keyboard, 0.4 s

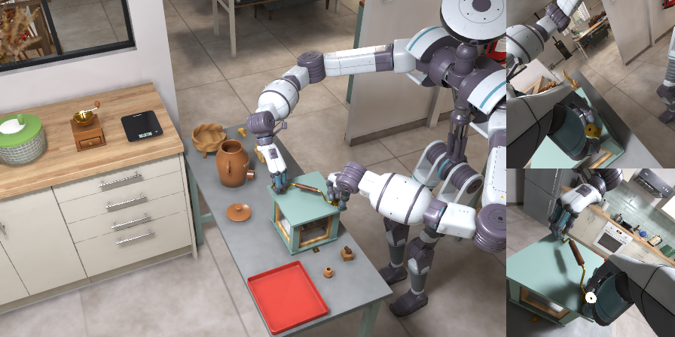R 75 1290 1375, 0 100 0, 34 0 -94, 18, tips 22 39 153, 33 78 155, 8 77 154. L 303 1290 1277, 0 100 -1, 26 -1 -97, 34, tips 22 -31 153, 33 -86 154, 9 -86 155. Base. Camera 1514, -1 66 75, 100 1 0

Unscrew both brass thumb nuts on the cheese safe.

R> a1 q44 l1 x18 thumb -2 0 0 index 0 0 -1 L> a1 w2 e44 x1 B 0 0 0.1
